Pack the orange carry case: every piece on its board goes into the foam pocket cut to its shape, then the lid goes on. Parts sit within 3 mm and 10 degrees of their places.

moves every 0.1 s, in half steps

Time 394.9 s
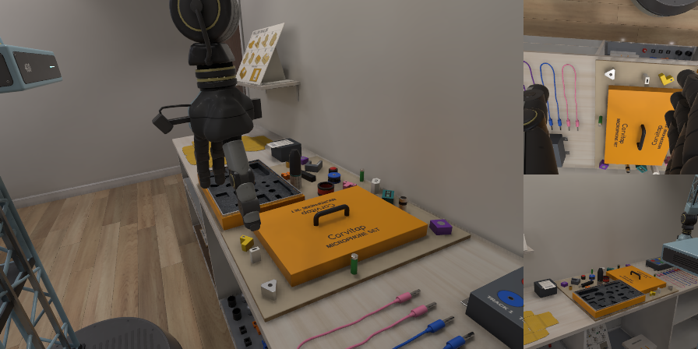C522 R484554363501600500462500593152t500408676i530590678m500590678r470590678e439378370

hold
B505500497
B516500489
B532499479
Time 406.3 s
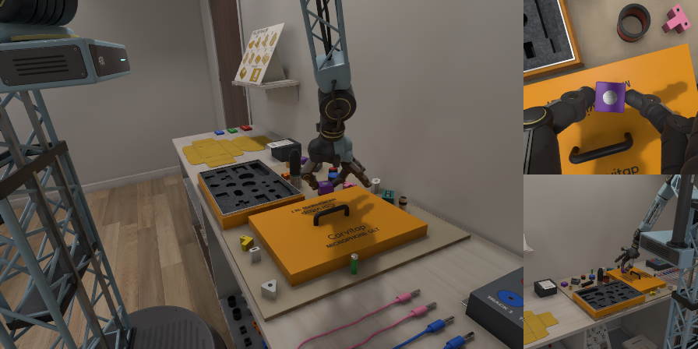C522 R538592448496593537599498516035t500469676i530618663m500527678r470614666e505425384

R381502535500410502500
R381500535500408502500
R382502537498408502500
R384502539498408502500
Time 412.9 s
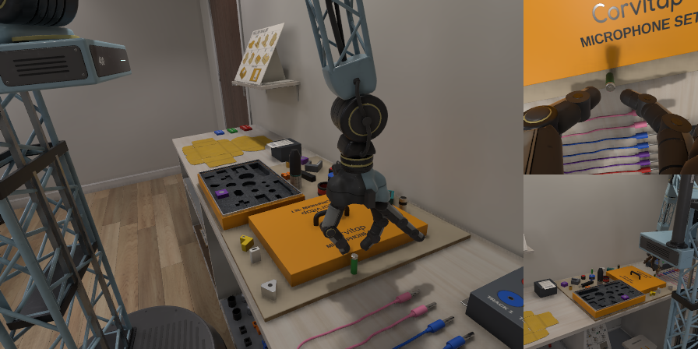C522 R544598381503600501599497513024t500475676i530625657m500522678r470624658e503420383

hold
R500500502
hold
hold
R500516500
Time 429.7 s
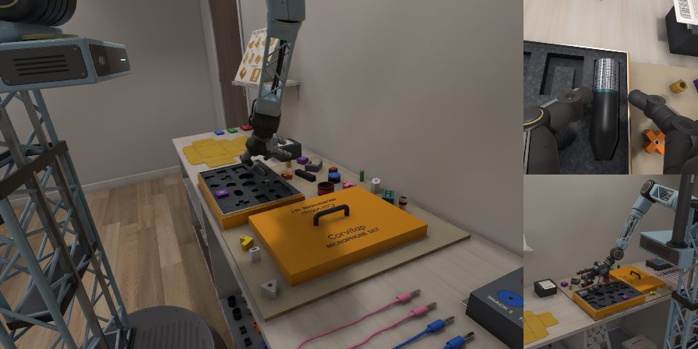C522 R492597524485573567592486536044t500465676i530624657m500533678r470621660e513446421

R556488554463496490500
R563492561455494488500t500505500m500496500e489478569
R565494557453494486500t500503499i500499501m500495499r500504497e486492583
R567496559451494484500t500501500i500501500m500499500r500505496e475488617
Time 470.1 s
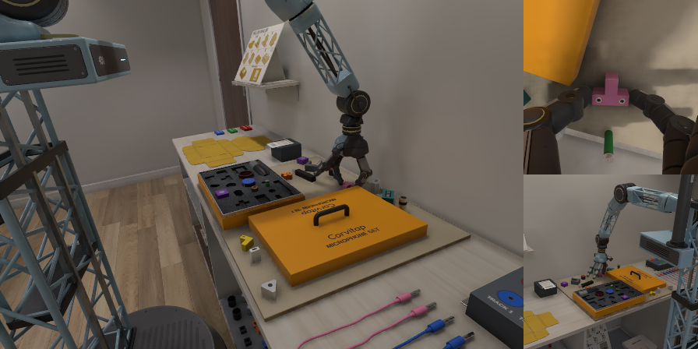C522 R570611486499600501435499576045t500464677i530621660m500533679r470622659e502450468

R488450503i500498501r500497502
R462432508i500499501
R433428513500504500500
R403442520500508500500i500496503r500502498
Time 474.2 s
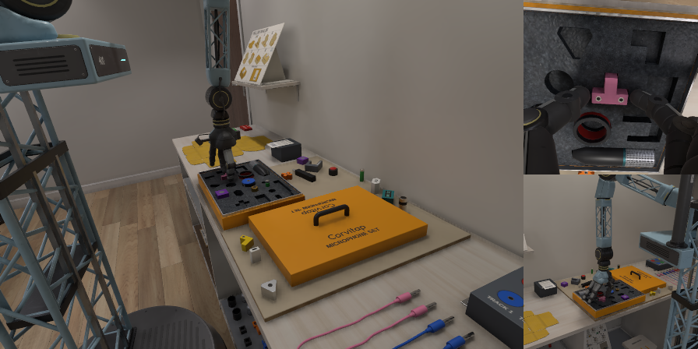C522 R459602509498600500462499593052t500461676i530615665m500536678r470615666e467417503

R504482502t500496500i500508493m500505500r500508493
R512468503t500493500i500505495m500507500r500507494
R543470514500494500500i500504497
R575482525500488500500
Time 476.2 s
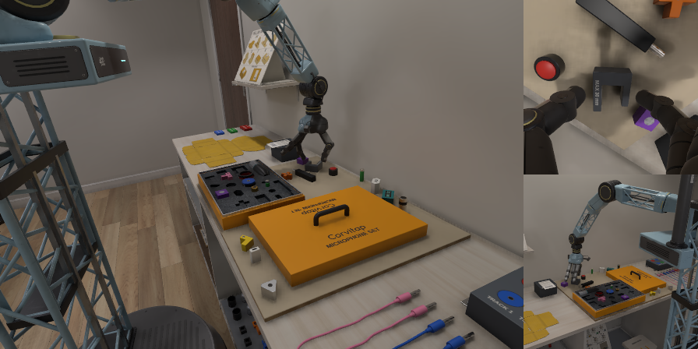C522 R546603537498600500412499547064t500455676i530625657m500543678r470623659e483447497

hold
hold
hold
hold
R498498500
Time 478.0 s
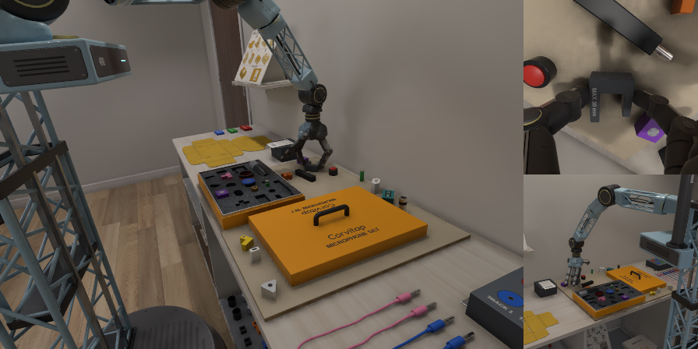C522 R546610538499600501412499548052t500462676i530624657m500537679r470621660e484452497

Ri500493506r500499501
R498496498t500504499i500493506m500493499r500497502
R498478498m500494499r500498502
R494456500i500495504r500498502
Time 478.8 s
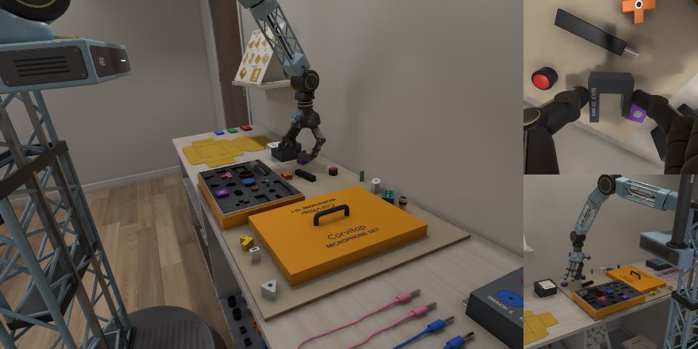C522 R539597537500600501419499559052t500461676i530614666m500536678r470612668e478434500

R412470492498582500500
R409480490498586502500
R407488490498586502500e432462543
R407492488498586502500e432470543
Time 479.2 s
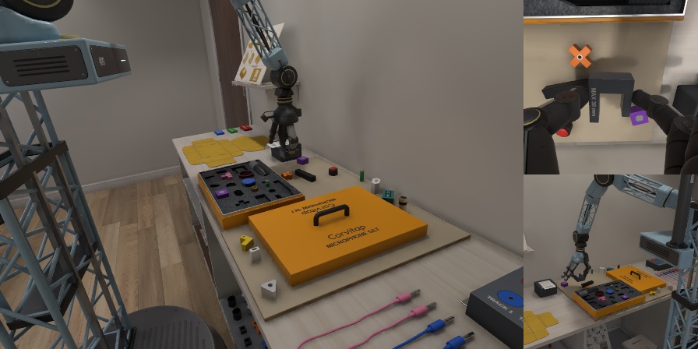C522 R517591535500600502477498597052t500461676i530614666m500537678r470611668e464422508

R407494490500586500500e432474541
R407498490498586500500
R407498490498584502500
R406500492500584502500
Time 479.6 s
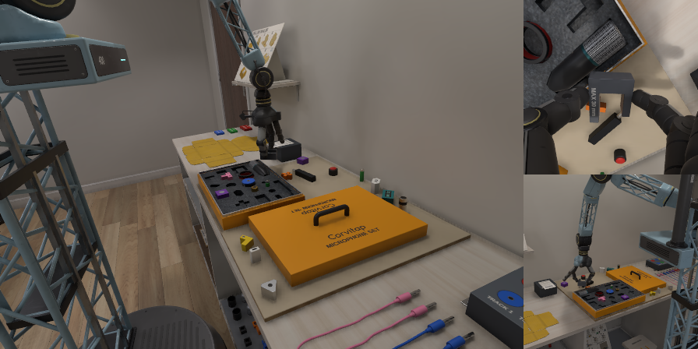C522 R497591533501600501541499591052t500461676i530614666m500537678r470610668e449417516

R407498490500586500500e435484529
R407498490498584500500e435486527
R407500490498572502500e443486521
R413506490500556502500e455490516
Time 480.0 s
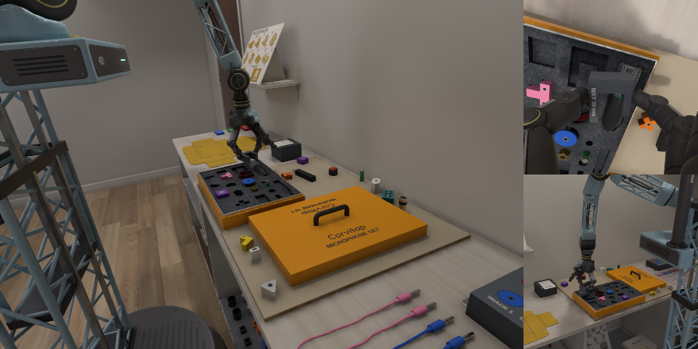C522 R477591531501600501586499551052t500461676i530614666m500537678r470610668e437413521

R442514493500532500500e480500509
R470520497e500510504
R490514498500500502500e504510502
R498504500e502504502
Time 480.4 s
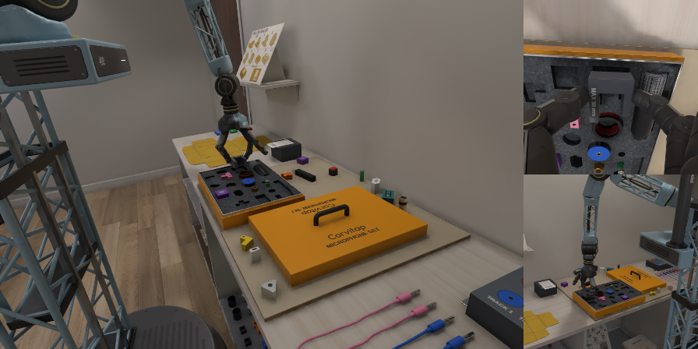C522 R468594530501600501593499537052t500461676i530614666m500537678r470610669e435414522

Re502500500
R500500498500500500500
hold
hold
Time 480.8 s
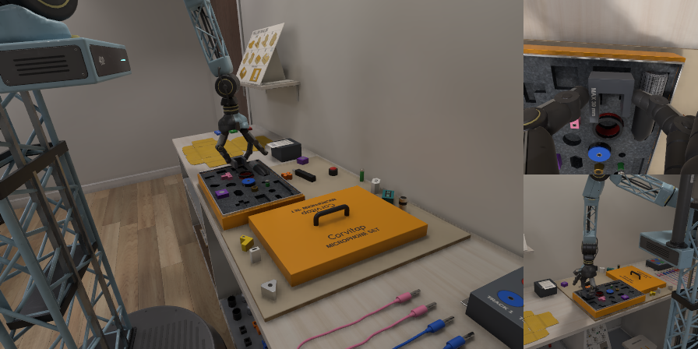C522 R468594530501600501593499537052t500461676i530614666m500537678r470610669e435414522

R500506500502500500500
R502514500
R502522498e518518499
R498526498t500503500m500496499r500505497e516520501
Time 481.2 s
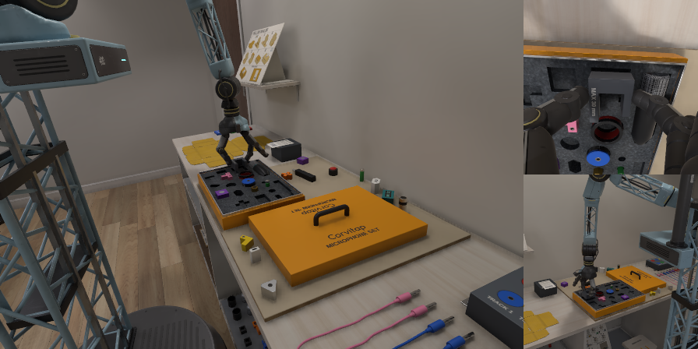C522 R469597530501600501593499537052t500461676i530614666m500537678r470610669e439416522

R498524500t500501500m500499500r500502499e518518499
R502518500t500499500m500501500r500499500e518514497
R502512500e512508497
R500504500t500499500m500501500r500497502e506502498
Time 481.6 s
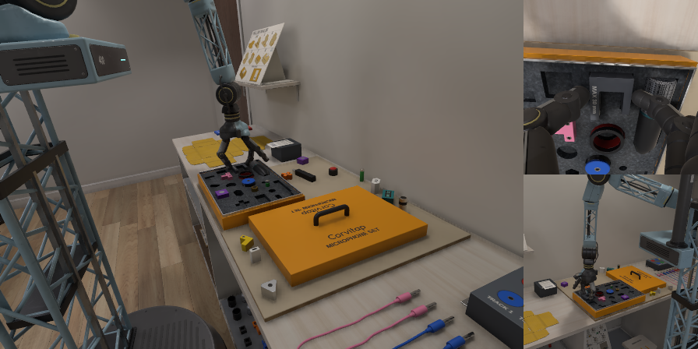C522 R469602530501600501593499537054t500461676i530614666m500538678r470611668e442420522

Rt500498500m500501500r500501500e504500498
Rt500497500m500503500
Rt500498500
Ri500502498r500503498
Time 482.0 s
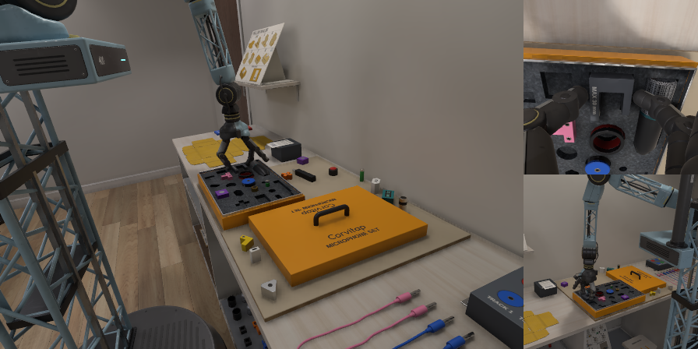C522 R469602530501600501593499537058t500458676i530614666m500540678r470611668e442420522

R500496500t500499500i500506495r500508494
R502482500500502498500i500508493r500508494
R510468504500504498500t500502500i500509492m500498500r500511491e468480507
R539470516500514500500t500505500m500495500e453496520
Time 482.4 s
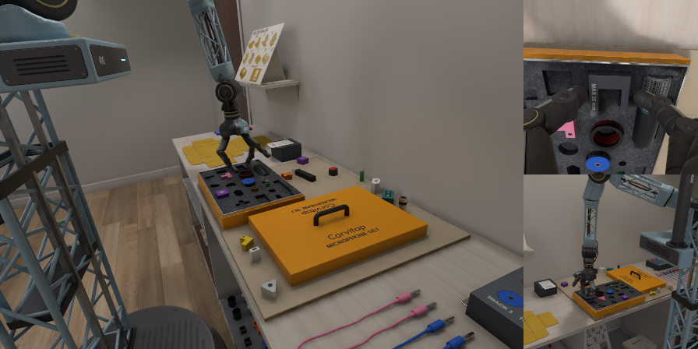C522 R469598530502600502593498536059t500458676i530621660m500540678r470620662e439417522

R569482531500526500500e449522530
R592494540500544500500t500501500i500501499m500498500e457546534
R602498541500556500500t500501500i500501500m500499500e471560531
R606498543500564500500t500501500m500498500e485570527
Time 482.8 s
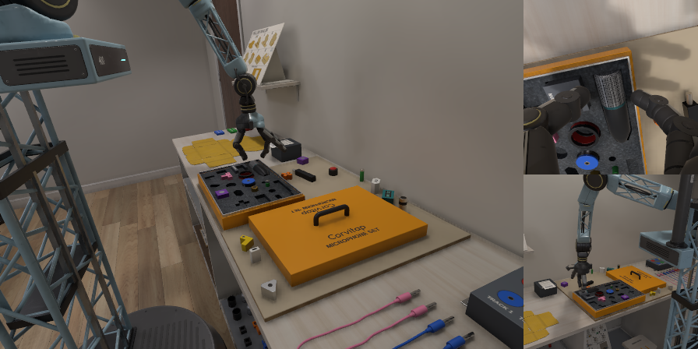C522 R487596538501600501600499506052t500461676i530625657m500537678r470625657e430426529

R608500547500566498500t500501500m500499500e499574520
R608500547500566498500t500502500i500499501m500497500e513572511
R606500545502564498500t500504499i500496503m500495499r500497502e522572505
R606500543502564498500t500501500i500499500m500499500r500500499e534574498
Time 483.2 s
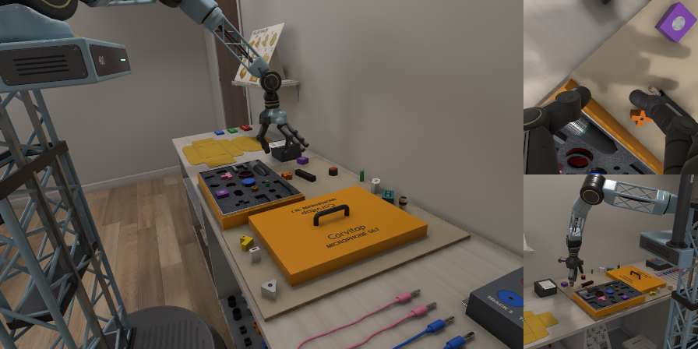C522 R511596548501600500591499458047t500463676i530624658m500534678r470624658e432442532

R604502543502564498500i500501499m500501500r500501499e544576492
R600510542502558498500e549580486
R592524538502548498500
R573534531502532498500
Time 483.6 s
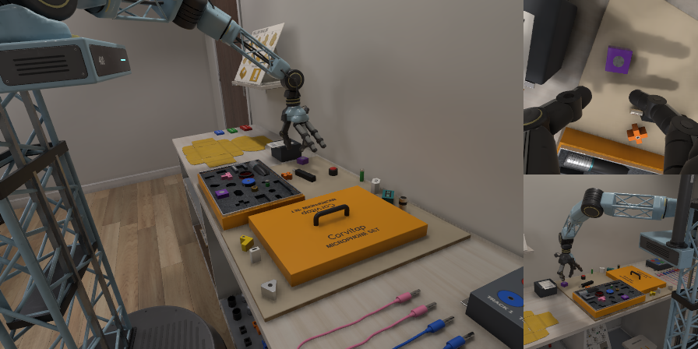C522 R532598557501600498565499424047t500463676i530625656m500534678r470625656e443460529

R543540516504516498500
R516532505
R502516502
hold
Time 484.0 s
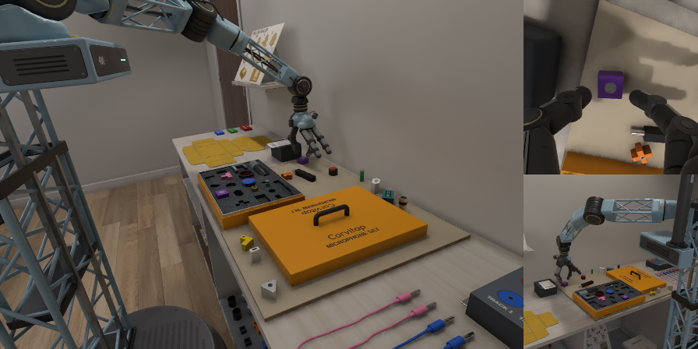C522 R537604559501600500560499420048t500463676i530625657m500534678r470625657e448469526

R500500500500500500500
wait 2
R500500498
hold
R502500498
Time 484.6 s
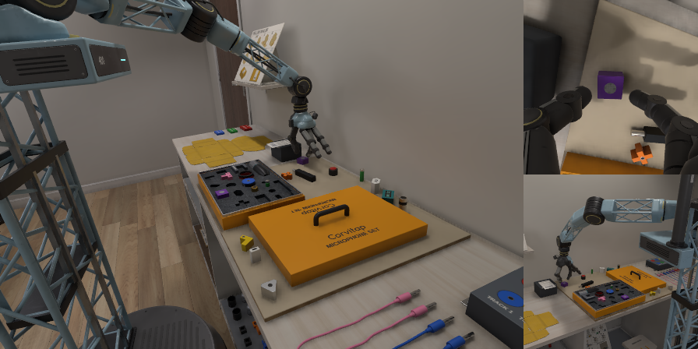C522 R538604559501600499560499420048t500463676i530625657m500534678r470625657e448469526

hold
hold
hold
R498514500
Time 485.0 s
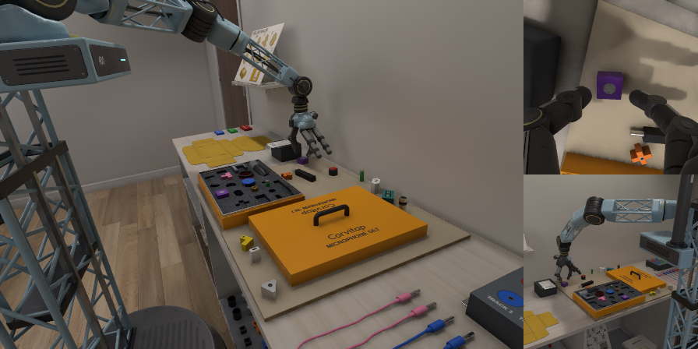C522 R538605559501600500560499420048t500463676i530625657m500534678r470625657e448469525

R498528500t500502500m500498500e498528498
R498534498t500501500
R498528500t500503499i500496504m500496499r500496504
R500516500t500503500i500499500m500498500r500499500
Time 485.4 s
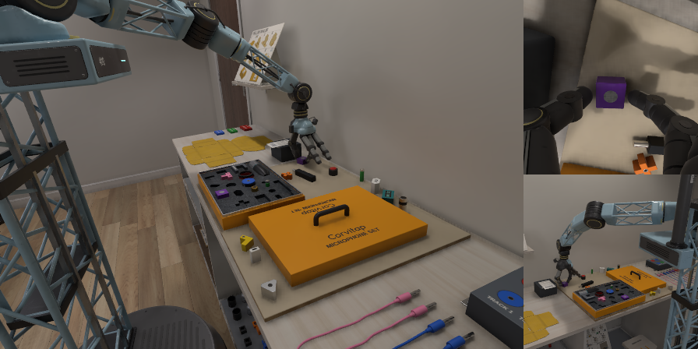C522 R537611559501600499560499420043t500465675i530624658m500532678r470624658e449475525

Rt500506500i500500499m500495500r500500499
Rt500508501i500502498m500493501r500502498
Rt500510500m500490500
Rt500501500m500499500
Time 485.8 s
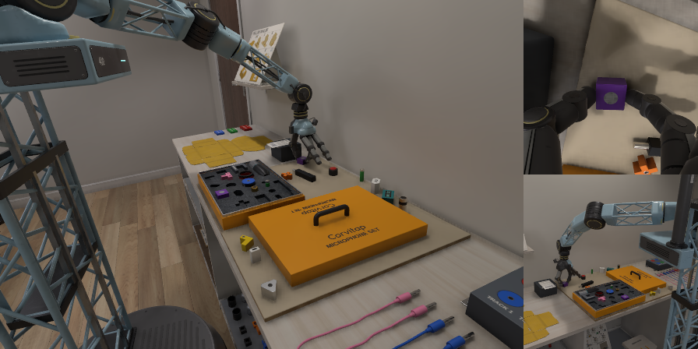C522 R537611559501600500560499420034t500471677i530625656m500528679r470625656e449475524

R500496498t500500499i500496504m500497498r500496504
R498476498i500493506r500493506
R492450496t500504499i500493506m500494499r500493506
R471432487500494500500i500495504r500495504
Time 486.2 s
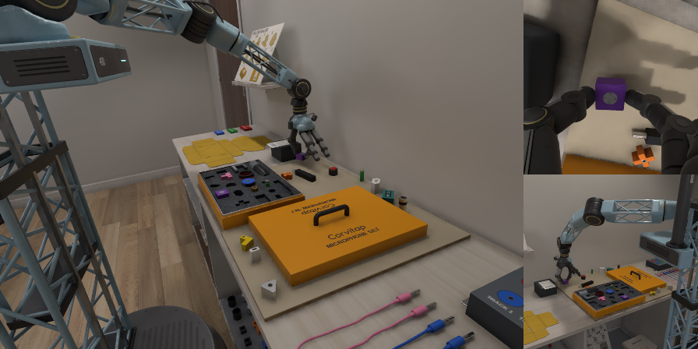C522 R536604559501600500560499420035t500469676i530619662m500527678r470619662e447470526

R447430476500484500500t500505499i500495504r500495504
R418442468500468500500e433400529
R396456459498452500500e427402525
R382472451498442500500e437402515
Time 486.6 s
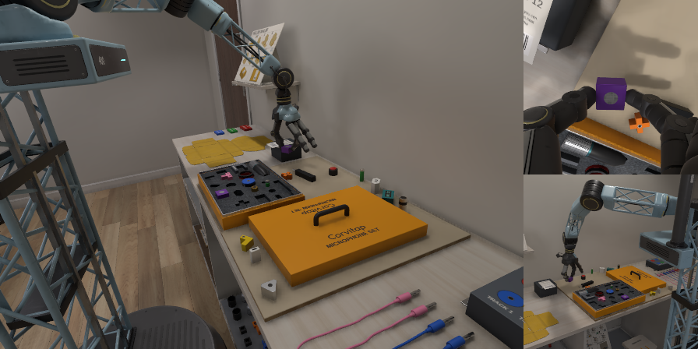C522 R521594552502600501576499435034t500470676i530615665m500528679r470615665e435448531

R378484447498440500500e446410506
R375494446496440502500
R374498448496440502500
R374500448498440502500e483426485
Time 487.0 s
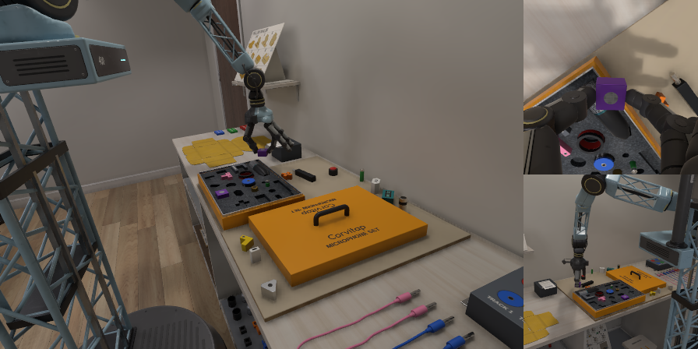C522 R491592540502600501598498481034t500470676i530614665m500528679r470614665e426428531

R376500448498440502500e491430480
R384500451498442502500e503438478
R394500455498448502500
R418500464498462502500
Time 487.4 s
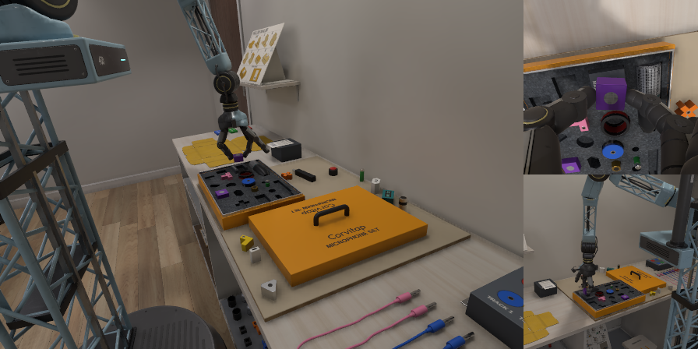C522 R466592530502600501598498521034t500470676i530614665m500528679r470614665e428414525

R451500478500478502500
R469502487500488502500
R475502489498492502500
R475502489498494502500e512496493
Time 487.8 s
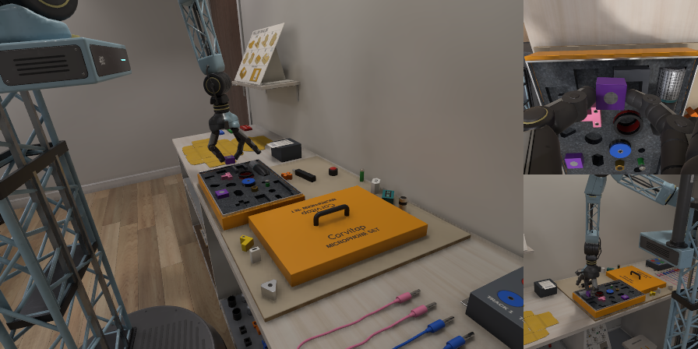C522 R459592527502600501595498531034t500470676i530614665m500528679r470614665e434410521

R475500489500494502500e529492483
R477500489502492502500e535492478
R477500489500492500500e529494483
R475504489500494500500e510500496
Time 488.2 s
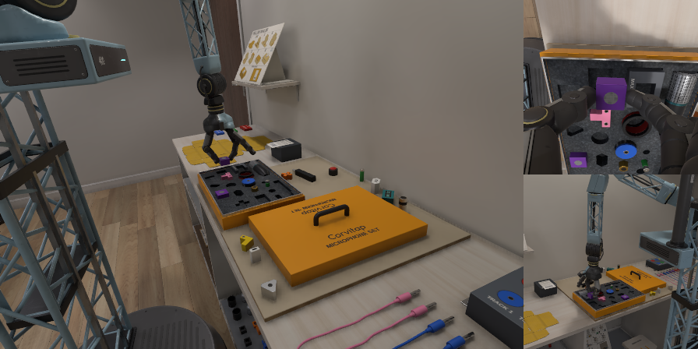C522 R454592525501600501593498536034t500470676i530614665m500528679r470614665e440408517

R477516489500496500500e461516526
R479522489e430528545
R488514497
hold
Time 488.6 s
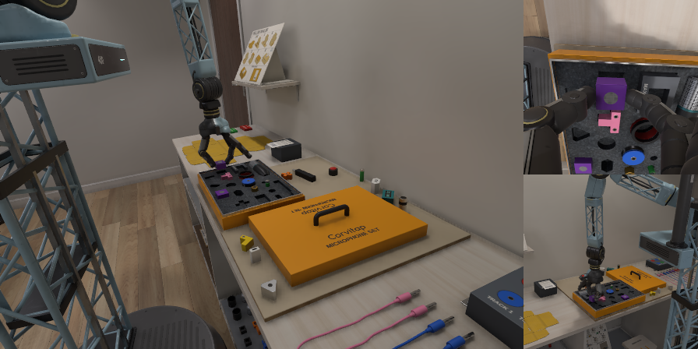C522 R451596524501600501593498537034t500470676i530614665m500528679r470614665e431412523

hold
hold
hold
hold
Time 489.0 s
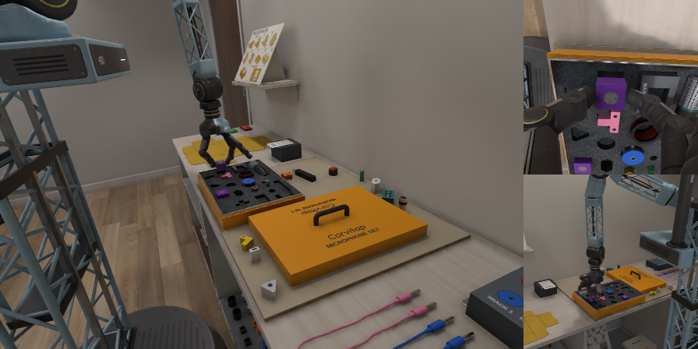C522 R451596524501600501593498537034t500470676i530614665m500528679r470614665e431412523

R500498500
hold
hold
hold
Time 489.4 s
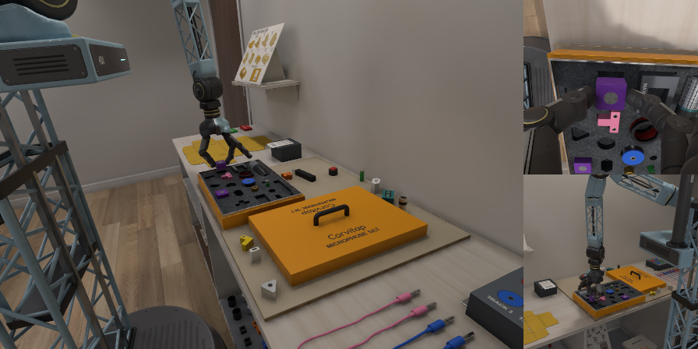C522 R451595524501600501593498537034t500470676i530614665m500528679r470614665e431412523

R498506500500500498500
R498514500
R498520502
R502522500t500502500i500499500m500495499
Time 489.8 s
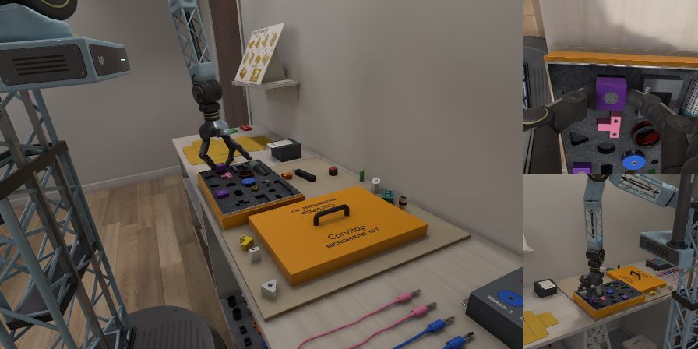C522 R451599524502600501593498537034t500470676i530614665m500528679r470614665e428415526

R500520498t500501500i500499500m500498500
R498514500t500499500i500501500m500501500
R500510500
Rt500499500m500501500
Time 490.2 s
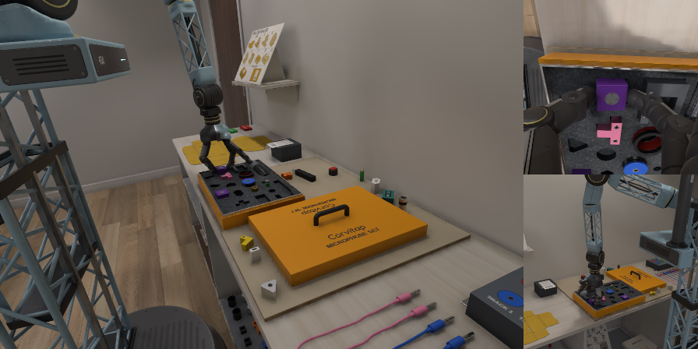C522 R451602524502600501593498537037t500469676i530615665m500530679r470614665e426419528

Rt500498500m500501500
Rt500496500m500503500
Rt500497500
Ri500501499r500501499
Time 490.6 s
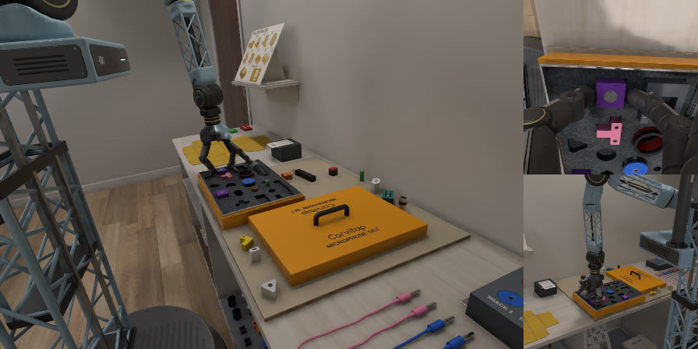C522 R451602524502600501593498537043t500466676i530615665m500532679r470614665e425419528

Ri500505496m500501499r500506496
R500500500i500507494m500500499r500508494
Ri500507494m500499499r500508494
Ri500505495r500505496
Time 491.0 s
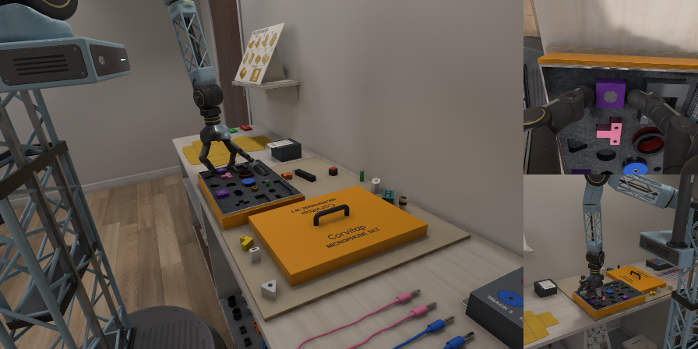C522 R451602524502600501593498537043t500466676i530621660m500532678r470623659e425419528

Ri500504497
R500498498r500502498
R506484498
R514466499500496500500t500502500m500499500
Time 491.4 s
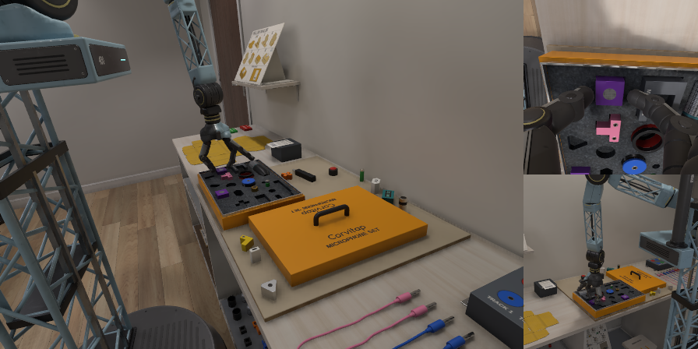C522 R452599524502600501593498537042t500466676i530625657m500532678r470624657e426418528

R548468496500478500500t500503499m500497499r500499500
R586482494500454500500i500497503m500496499r500496504e555490474
R612494491500430500500t500501500i500500499m500500501r500501499e545510484
R622498491500414500500t500502500i500499501m500498500r500499501e546520488
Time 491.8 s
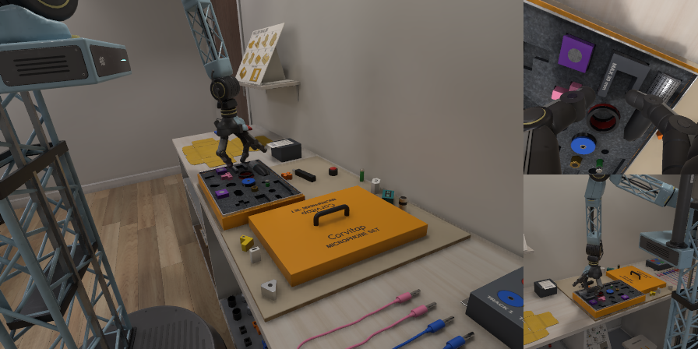C522 R471596523502600502570497571038t500468676i530623659m500530678r470623659e436415522

R626498490500408500500t500500501i500502498m500500501r500501499
R628500490500408500500r500504496
R628502490500408500500t500499500r500505496e565528475
R626504492500408500500i500502498e567532473
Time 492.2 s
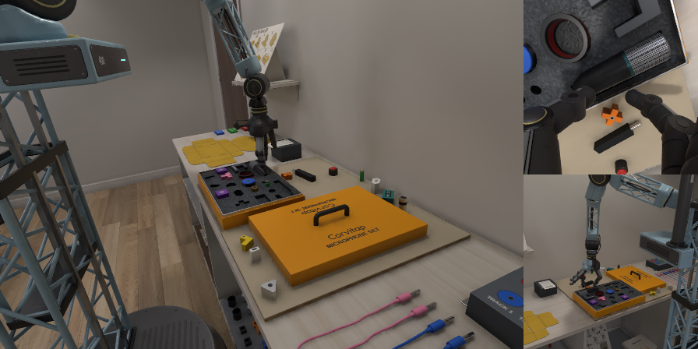C522 R498596521500600502507498600038t500468676i530622660m500529678r470623658e449421518

R616516493500422498500
R600532492500440498500i500504496r500501499
R564540495500464498500
R528540499
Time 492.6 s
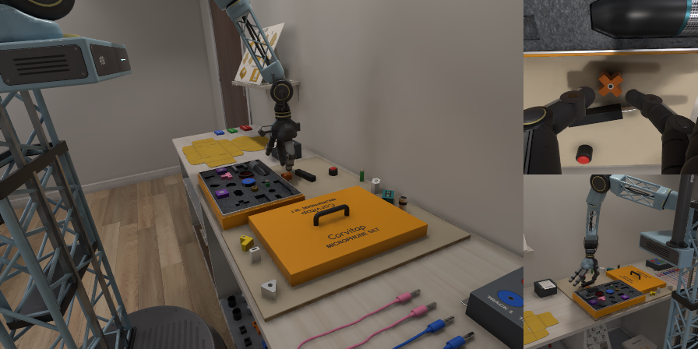C522 R516602519499600501470498595038t500468676i530622659m500529678r470625657e462430513

R506526502
hold
R500500500502500500500
hold
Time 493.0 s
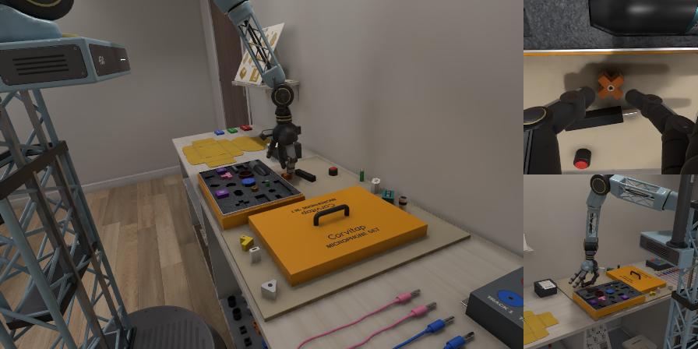C522 R517605520499600502469498595038t500468676i530622659m500529678r470625657e464433512

hold
R498514500e496514506
R498526500t500502500i500503497m500497500
R498532500m500497499
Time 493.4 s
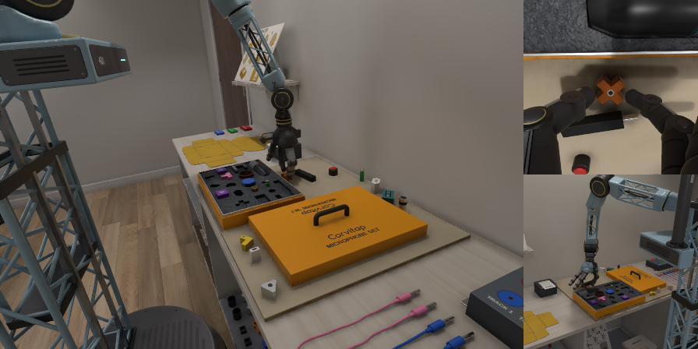C522 R516608520499600502469498595037t500468676i530622660m500529678r470625657e464436513

R502526500t500503500i500500499m500495499r500496503
R500518498i500503497m500497500r500499500
Rt500505500m500495500r500501499
Rt500508500m500493500
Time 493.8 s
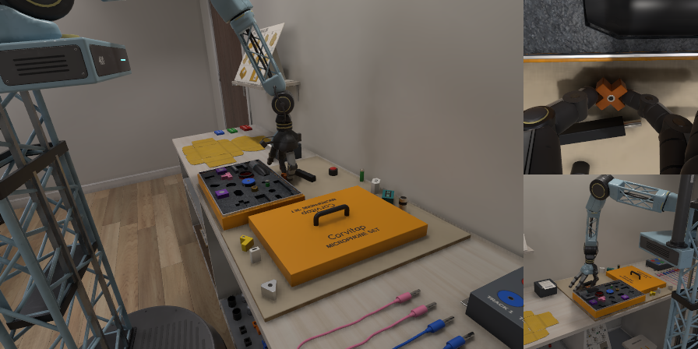C522 R517612520499600502469498595028t500472676i530620661m500523678r470624657e465439513

Rt500511500m500490500
Rt500501500m500499500
R498496500t500501499i500502498m500497498r500496504
R498476498i500500499r500493506
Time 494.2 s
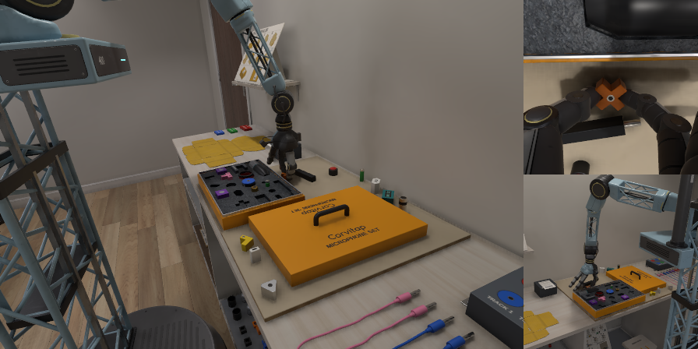C522 R516611520499600502469498595025t500474676i530620662m500522678r470624658e465439513

R496452492500498500500i500499500r500493506
R485436475500494500500r500496503
R472434455500488500500i500502498r500496503e499424476
R459444430498476500500e516418455
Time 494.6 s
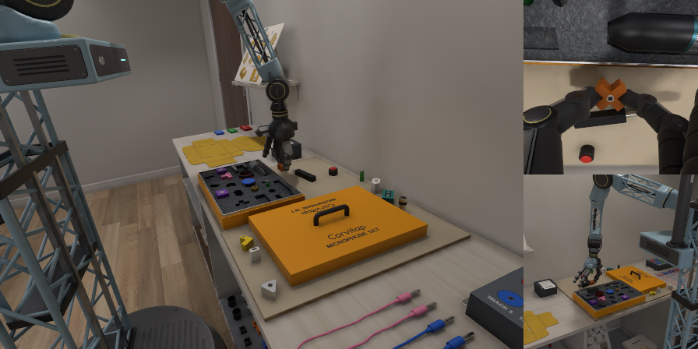C522 R512598513500600502462498593025t500474676i530614666m500522678r470617663e465425509

R448458412498466500500r500496503e541420428
R446472406500462502500e556436413
R446484408500462502500
R446492412498464502500
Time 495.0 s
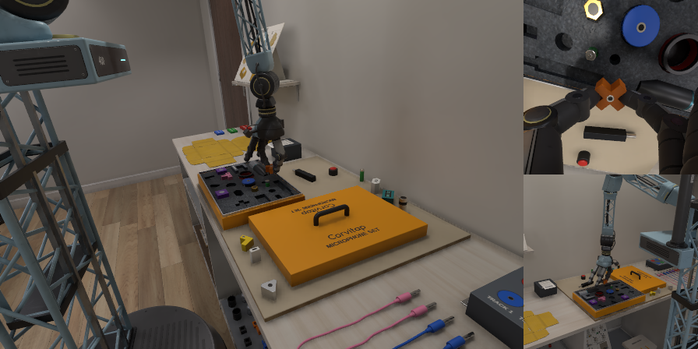C522 R502593495500600502441498581025t500474676i530613667m500522678r470614666e477411490

R450498418498466502500
R454500422500468502500
R452500420500468502500
R446498414500466502500
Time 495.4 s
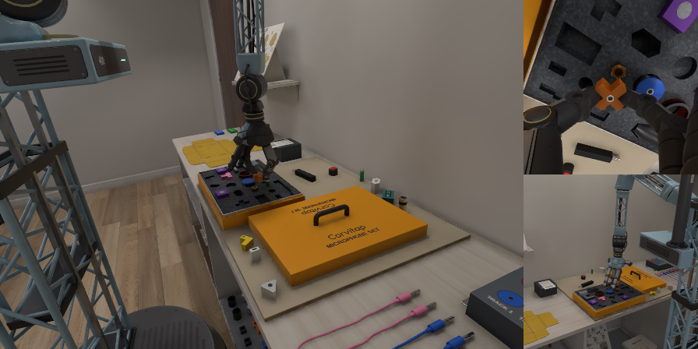C522 R492593478499600501422499563025t500474676i530613667m500522678r470614666e489408469

R442500409500464500500e542504412
R444502404500466500500e535508426
R446504412500472502500e526512447
R463514440500484502500e519520475
